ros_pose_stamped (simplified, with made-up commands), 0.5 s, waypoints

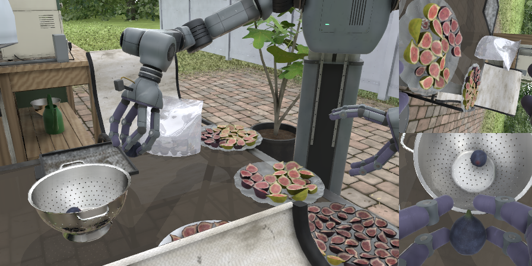R 738 -551 197, 41 -21 -89, -46 -89 0, 21, tips 22 -22 173, 22 18 173, -22 33 176, -22 -27 174. L 539 3 188, -19 -88 -43, -9 -42 90, 144, tips 22 82 176, 22 -82 176, -22 -82 176, -22 82 176. Camera 1460 -146 547, -89 -26 -37, -28 96 0
right_pose: {position: {x: 0.7380, y: -0.5508, z: 0.1969}, orientation: {x: 0.944, y: -0.228, z: 0.232, w: 0.054}}
right_gripper: {position: 0.0212}
right_thumb: {thumb_x: 0.0221, thumb_y: -0.0222, thumb_z: 0.1732}
right_index: {index_x: 0.0221, index_y: 0.0182, index_z: 0.1725}
right_middle: {middle_x: -0.0221, middle_y: 0.0328, middle_z: 0.1756}
right_ring: {ring_x: -0.0221, ring_y: -0.0271, ring_z: 0.1745}
left_pose: {position: {x: 0.5385, y: 0.0034, z: 0.1882}, orientation: {x: 0.840, y: -0.090, z: -0.053, w: 0.533}}
left_gripper: {position: 0.1445}
left_thumb: {thumb_x: 0.0221, thumb_y: 0.0820, thumb_z: 0.1758}
left_index: {index_x: 0.0221, index_y: -0.0816, index_z: 0.1759}
left_middle: {middle_x: -0.0221, middle_y: -0.0817, middle_z: 0.1763}
left_ring: {ring_x: -0.0221, ring_y: 0.0816, ring_z: 0.1759}

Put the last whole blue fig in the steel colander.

right_pose: {position: {x: 0.7987, y: -0.6086, z: 0.1898}, orientation: {x: 0.946, y: -0.229, z: 0.221, w: 0.055}}
right_gripper: {position: 0.0211}
right_thumb: {thumb_x: 0.0221, thumb_y: -0.0220, thumb_z: 0.1731}
right_index: {index_x: 0.0221, index_y: 0.0183, index_z: 0.1721}
right_middle: {middle_x: -0.0221, middle_y: 0.0222, middle_z: 0.1730}
right_ring: {ring_x: -0.0221, ring_y: -0.0192, ring_z: 0.1724}
left_pose: {position: {x: 0.5386, y: 0.0036, z: 0.1881}, orientation: {x: 0.839, y: -0.090, z: -0.054, w: 0.533}}
left_gripper: {position: 0.1436}
left_thumb: {thumb_x: 0.0221, thumb_y: 0.0823, thumb_z: 0.1760}
left_index: {index_x: 0.0221, index_y: -0.0814, index_z: 0.1760}
left_middle: {middle_x: -0.0221, middle_y: -0.0810, middle_z: 0.1761}
left_ring: {ring_x: -0.0221, ring_y: 0.0819, ring_z: 0.1765}
